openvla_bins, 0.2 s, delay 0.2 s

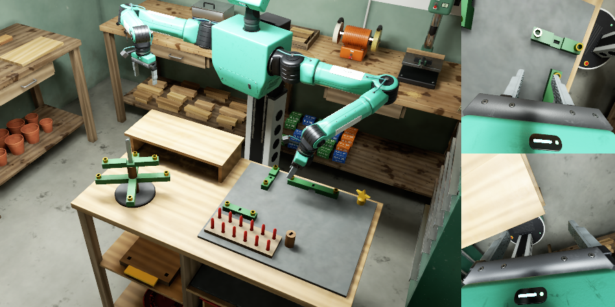R -386 -345 2027, -2 78 62, -77 -41 49, 110. L 250 73 1833, -33 67 67, 33 -58 74, 52. Base. Camera 1319, 2 -78 -62

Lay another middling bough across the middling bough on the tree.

128 128 128 128 128 128 255 164 135 133 127 135 131 121 128 128 128
